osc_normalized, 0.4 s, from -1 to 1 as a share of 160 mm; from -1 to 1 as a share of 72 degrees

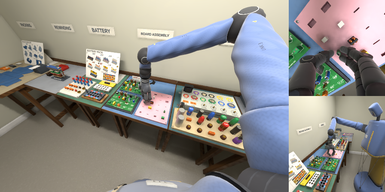R 697 -90 859, -1 0 -100, -95 -31 1, 15, tips 0 -20 177, 15 18 178, -15 18 178. Base. Head -7 43. Camera 139 -15 1424, 72 -9 -69, -12 -99 0

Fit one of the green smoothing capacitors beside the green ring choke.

[0.000, 0.000, 0.000, 0.000, 0.000, 0.000, 0.98, 0.000, 0.046, 0.000, 0.000, -0.046, 0.001, 0.000, -0.050, 0.001, 0.000, 0.000, 0.000, 0.000, 0.000]
